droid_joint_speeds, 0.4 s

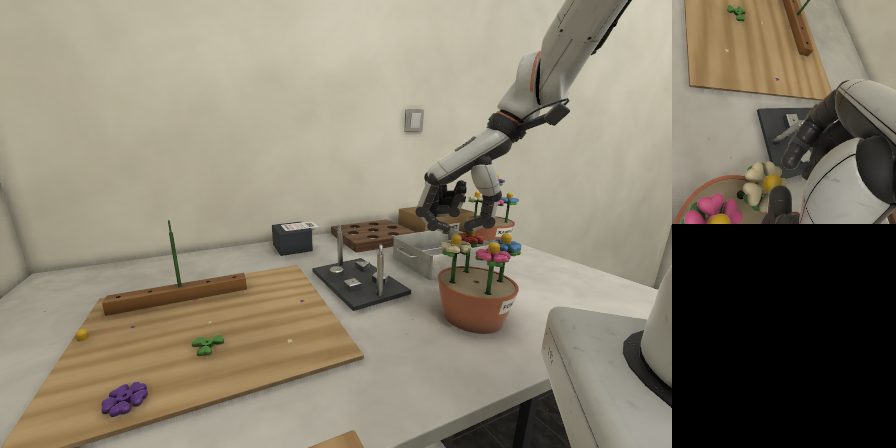R joints 70 -1 134 31 54 -123, 296 -315 183, -8 -5 -100, 99 12 -8, 9, tips 24 45 155, 25 88 157, 9 62 105, -14 57 93, -31 56 85. Torso joints 582. Base. Camera 290 298 365, 37 -89 -27, -92 -38 -1

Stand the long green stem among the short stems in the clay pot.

[-0.42, -0.06, -0.20, -0.09, -0.02, 0.54, 0.94, 0.000, 0.000, 0.000, 0.000, 0.000, 0.000, 0.000, 0.000, 0.000, 0.000, 0.000, 0.000, 0.000, 0.000, 0.000, 0.000, 0.000, 0.000, 0.000]
